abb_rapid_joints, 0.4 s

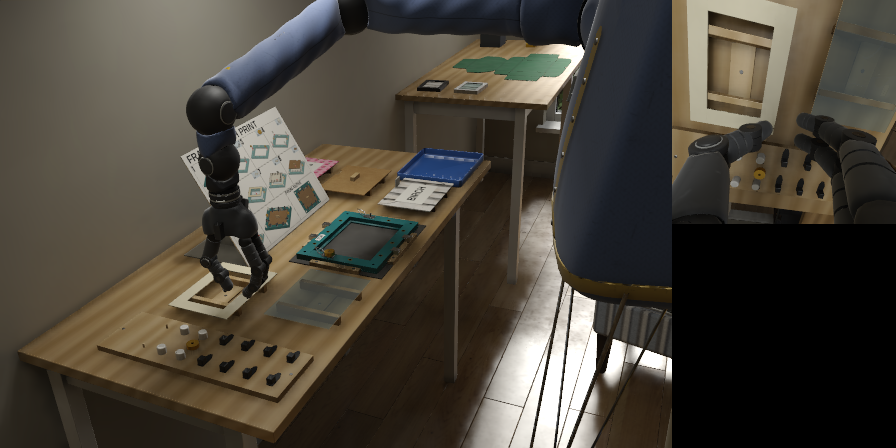R joints 91 24 -107 95 -73 0 -16, 769 -59 87, -2 0 -100, -100 6 2, 30, tips 0 -27 177, 15 25 178, -15 25 178. Torso joints 821. Base. Camera 228 1042 773, 26 -87 -43, -96 -26 -6
MoveAbsJ [90.9,23.8,-107.3,94.6,-73.3,0.0,-15.6], vmax, fine, tool0;
g_MoveTo 29.7;
Set_thumb [0.0,-26.9,176.9];
Set_index [15.2,25.4,178.3];
Set_middle [-15.2,25.1,178.4];
Set_torso [821.0];
Set_base [0.0,0.0,0.0];

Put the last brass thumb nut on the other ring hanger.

MoveAbsJ [90.6,11.9,-109.1,82.0,-71.1,3.2,-0.9], vmax, fine, tool0;
g_MoveTo 29.4;
Set_thumb [0.0,-26.8,176.9];
Set_index [15.2,25.7,177.9];
Set_middle [-15.2,24.3,177.9];
Set_torso [817.8];
Set_base [0.0,0.1,0.0];
